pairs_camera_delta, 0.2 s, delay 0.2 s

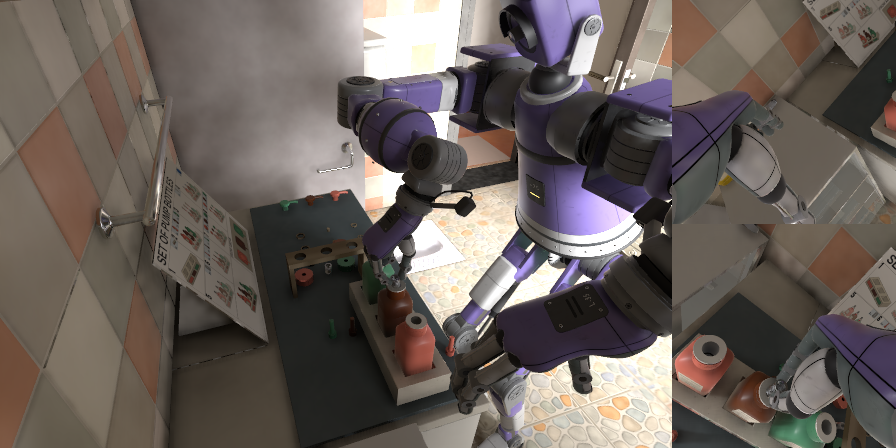R 103 94 720, 20 76 62, -93 35 -13, 5, tips 15 32 124, 16 59 125, 6 45 63, -10 42 56. L 187 159 408, 5 82 57, 100 0 -8, 96, tips 15 12 123, 21 -106 124, 4 -106 125, -13 -107 122. Base. Camera 1497, -5 -82 -57

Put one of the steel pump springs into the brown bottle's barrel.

R: position x=+5 y=+4 z=+4 rotation rx=-2.9 ry=-4.5 rz=+6.5 grip=-5 thumb thumb_x=+2 thumb_y=+11 thumb_z=-3 index index_x=+2 index_y=-9 index_z=-3 middle middle_x=+0 middle_y=+0 middle_z=+0 ring ring_x=+0 ring_y=+1 ring_z=-1 | L: position x=+0 y=+0 z=+0 | base forward=+0 left=+0 turn_left=+0.0
